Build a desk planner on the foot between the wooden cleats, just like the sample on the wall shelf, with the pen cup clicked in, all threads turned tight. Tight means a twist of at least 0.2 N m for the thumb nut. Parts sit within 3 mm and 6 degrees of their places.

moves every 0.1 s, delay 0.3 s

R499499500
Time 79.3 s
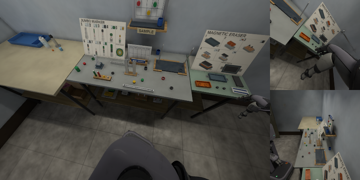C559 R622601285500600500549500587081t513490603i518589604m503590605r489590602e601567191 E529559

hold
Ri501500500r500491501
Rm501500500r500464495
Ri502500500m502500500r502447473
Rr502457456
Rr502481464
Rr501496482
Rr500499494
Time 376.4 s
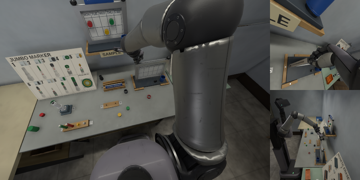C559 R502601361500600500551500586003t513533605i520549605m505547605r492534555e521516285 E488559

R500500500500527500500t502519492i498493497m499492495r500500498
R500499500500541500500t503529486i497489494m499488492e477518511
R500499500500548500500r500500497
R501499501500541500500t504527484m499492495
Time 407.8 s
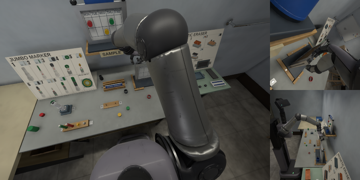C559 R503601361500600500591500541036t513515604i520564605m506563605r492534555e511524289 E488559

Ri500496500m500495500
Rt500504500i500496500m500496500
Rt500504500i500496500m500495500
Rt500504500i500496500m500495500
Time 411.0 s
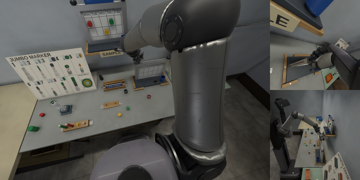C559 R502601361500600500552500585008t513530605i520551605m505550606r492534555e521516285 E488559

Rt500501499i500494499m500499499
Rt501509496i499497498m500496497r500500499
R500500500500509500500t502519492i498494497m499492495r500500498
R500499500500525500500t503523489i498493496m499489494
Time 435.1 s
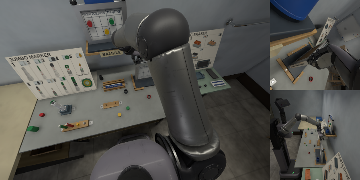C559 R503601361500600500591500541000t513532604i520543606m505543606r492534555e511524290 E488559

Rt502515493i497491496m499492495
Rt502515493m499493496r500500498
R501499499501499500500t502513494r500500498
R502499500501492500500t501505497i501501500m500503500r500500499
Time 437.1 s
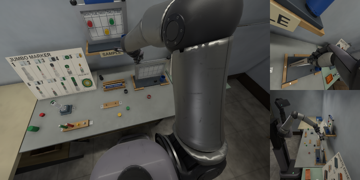C559 R502601361500600500552500586000t513534605i520545606m506545606r492534555e521516285 E488559

Rt500488499i500510500m500511499
Rt500498500m500502500
hold
hold
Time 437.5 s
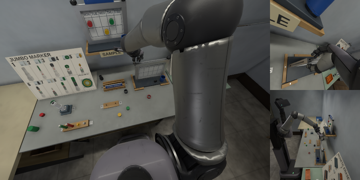C559 R502601361500600500552500586037t513514604i520561606m505565605r492534555e521516285 E488559

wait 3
R500497499
R500492499
R501484501
R502473504
R506463511
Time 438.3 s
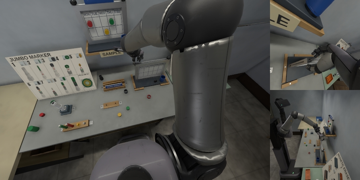C559 R503600361500600500552500586035t513516604i520562605m505563605r492534555e521516284 E488559

R511455518
R513457521
R512464519
R508476513
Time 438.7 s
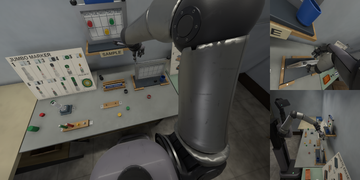C559 R504592364500600500552500586035t513516604i520562605m505563605r492534555e524515283 E488559

R504487506
R501494502
hold
hold
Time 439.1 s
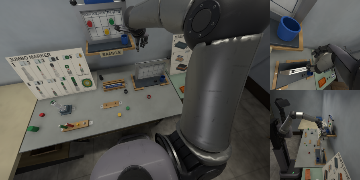C559 R508581370500600499552501586035t513516604i520562605m505563605r492534555e529514285 E488559

hold
R499500499
R497501498500499500500
R493505497499497501500e505502504
R486511496497493503500e509505508
R478517494494488506500e514508512
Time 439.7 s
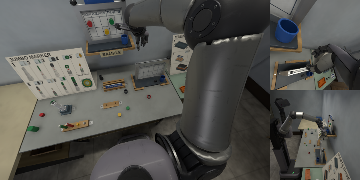C559 R508580370500600500552500586035t513516604i520562605m505563605r492534555e529514285 E488559

R470521491493484508500e517510515
R463523488492479511500e521514518
R456523484492476513500e525517520
R450519482492472516500e529522522
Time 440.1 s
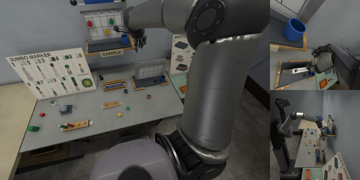C559 R503584369496600495544506590035t513516604i520562605m505563605r492534555e533517288 E488559

R446513481494469520500i500502500e533527524
R448507482495467523500e539533524
R456499478498464525500e546539523
R470496474500462525500m501504500e552547521
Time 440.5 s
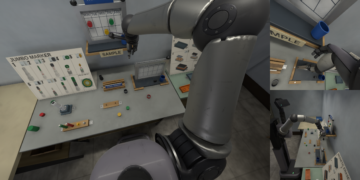C559 R488591363484597484516519597033t513516604i520562605m505561605r492534555e541523295 E488559

R486495472503459523500e557555517
R505496473508460521500m500501500e561561509
R524494477515462520500m500499500e564564498
R539491484522467519500e565564486
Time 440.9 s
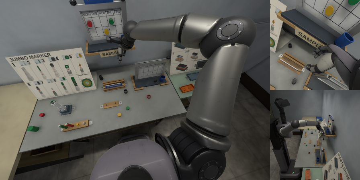C559 R474592355468590471471520594035t513516604i520563605m505563605r492534555e557536301 E488559

R552489490528472517500e563558474
R563488495534477513500e560551463
R572489498539482508500e556544454
R578489498542487501500e551533446
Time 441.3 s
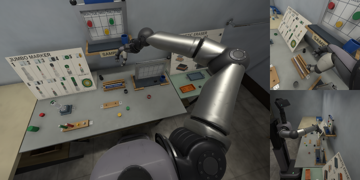C559 R481590348461587472433494574035t513516604i520563605m505563605r492534555e578557299 E488559

R580490497544491494500e545522441
R579489494544493488500e538511438
R575488491543494482500
R568486488540494478500e523497441
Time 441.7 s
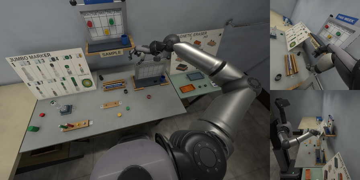C559 R502587348456590498423463552035t513516604i520563605m505563605r492534555e592568287 E488559

R560486486536494475500
R551486486532494473500
R542486486528494473500
R533486487523494474500
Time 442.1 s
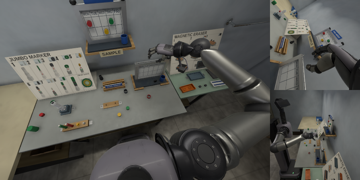C559 R528582347469587540413458525035t513516604i520563605m505563605r492534555e603570267 E488559

R525488488519495477500
R517490490514496481500
R511492493510497486500
R506495496506498491500
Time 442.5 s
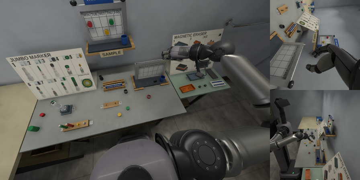C559 R545578343492573568402484506035t513516604i520563605m505563605r492534555e606570252 E488559

Re497457481
R500499500501499498500
R498499500
hold
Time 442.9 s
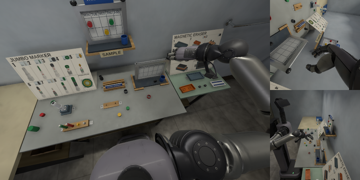C559 R550575341500565576400499502035t513516604i520563605m505563605r492534555e606569248 E488559

R496499501
hold
B499500506
B497500520
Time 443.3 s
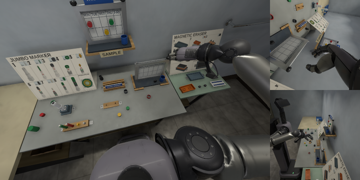C559 R550575341501565576400500501035t513516604i520563605m505563605r492534555e606560245 E488559

B493501537
B491501552
B490501560
B490501560
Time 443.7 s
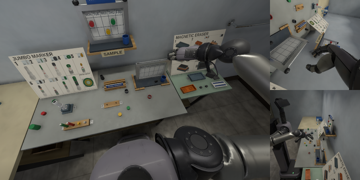C559 R550575341500565576400499501035t513516604i520563605m505563605r492534555e605559246 E488559

B490502552
B493501539
B496500521
hold
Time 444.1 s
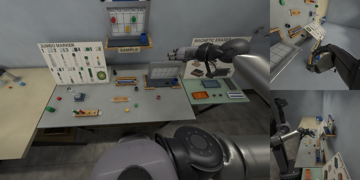C559 R550575341500565576400500501035t513516604i520563605m505563605r492534555e605559246 E488559

hold
hold
hold
R501505500
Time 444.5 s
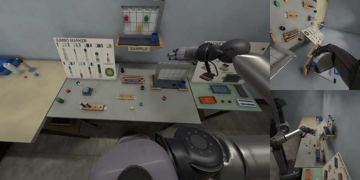C559 R550575341500565576400500501035t513516604i520563605m505563605r492534555e605559245 E488559

R505513501e501505496
R511527502e501506492
R516539502
R520549502
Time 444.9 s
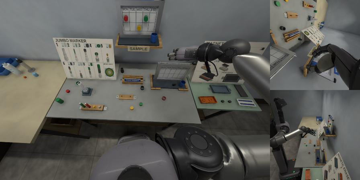C559 R550576341500565576400500501035t513516604i520563605m505563605r492534555e606560244 E488559

R522554501
R524557499
R525559498
R525559498
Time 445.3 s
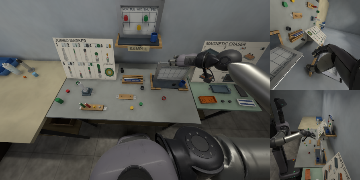C559 R556588342500564576400499501035t513516604i520563605m505563605r492534555e606562241 E488559

R525560498500500499500
R524560498
R524560498
R522558498
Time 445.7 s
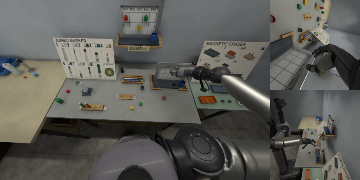C559 R563606341500564576400499501035t513516604i520563605m505563605r492534555e606564239 E488559

R520554498
R516544498e500512510
R511532499e500507509
R506518499
